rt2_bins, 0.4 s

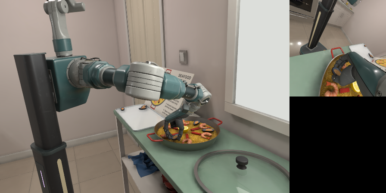R 252 -423 55, 0 1 -100, -11 99 1, 22, tips 15 26 125, 24 64 126, 6 64 126, -10 42 58, -22 41 52. Base. Camera -451 -848 475, 75 61 -27, 61 -79 -7

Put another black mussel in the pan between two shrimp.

0 128 128 117 128 129 128 234 128 128 128 128 128 128 128 128 128 128 128 128 128 128 128 128 128 128
